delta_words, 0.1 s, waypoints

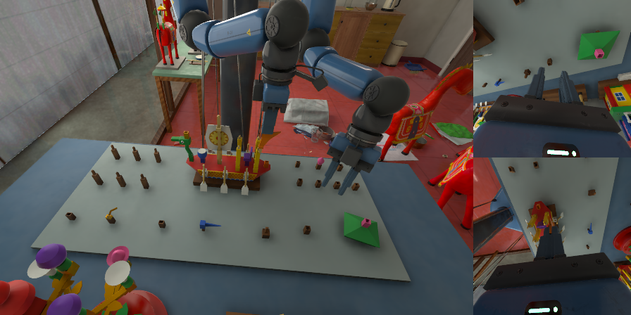R 89 307 431, -1 100 0, -7 0 -100, 3. L 258 402 331, -19 95 -23, 80 1 -60, 31. Base. Camera 560, 3 69 72, 100 -4 0

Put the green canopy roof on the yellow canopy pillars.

R right 13 down 1 away 16 tipleft 2 close 3 L right 25 down 10 near 13 tipaway 2 ccw 5 tipright 2 B499501500
